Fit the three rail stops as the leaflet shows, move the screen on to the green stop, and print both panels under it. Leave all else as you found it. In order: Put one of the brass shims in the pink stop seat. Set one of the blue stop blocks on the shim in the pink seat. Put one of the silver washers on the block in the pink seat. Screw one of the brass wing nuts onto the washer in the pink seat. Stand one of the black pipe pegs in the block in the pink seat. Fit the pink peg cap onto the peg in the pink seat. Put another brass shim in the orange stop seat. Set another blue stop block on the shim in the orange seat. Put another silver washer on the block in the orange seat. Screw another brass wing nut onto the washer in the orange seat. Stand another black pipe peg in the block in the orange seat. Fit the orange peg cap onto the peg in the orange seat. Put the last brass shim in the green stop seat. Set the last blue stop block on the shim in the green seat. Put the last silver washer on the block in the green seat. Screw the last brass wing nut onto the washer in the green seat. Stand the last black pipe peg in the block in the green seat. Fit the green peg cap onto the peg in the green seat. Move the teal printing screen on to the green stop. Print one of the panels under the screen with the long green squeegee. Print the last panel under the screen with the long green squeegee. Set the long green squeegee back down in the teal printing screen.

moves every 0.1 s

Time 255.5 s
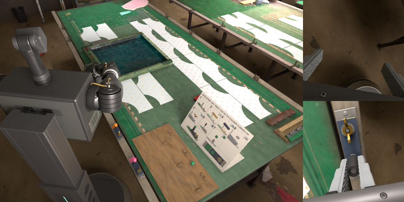C544 R397785548500600500414500448018e432686506 L293768534525585547597479485110e233671473

R501508498
hold
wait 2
R501499499
hold
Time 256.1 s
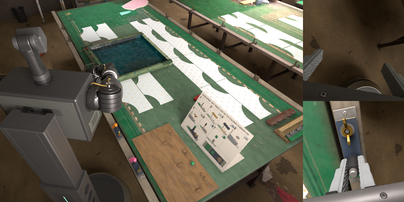C544 R397787548500600500414500448018e431687506 L293768535525585547597479485110e233671473

hold
hold
R501500499500500500512
hold
hold
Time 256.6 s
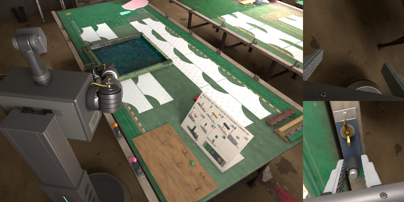C544 R398787547500600500414500448030e430687505 L293768534525585547597479485110e233671473

R500499501
R500494501
R500481500
R504469496500500500504
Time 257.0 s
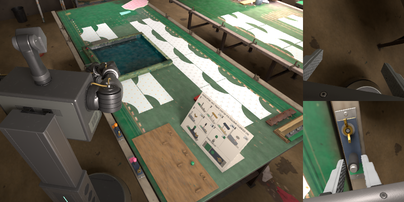C544 R397782547500600500414500448030e432685507 L293768535525585547597479485110e233671473

R513463489
R525468480
R539481469499500500500e562488504
R549493461e568496497
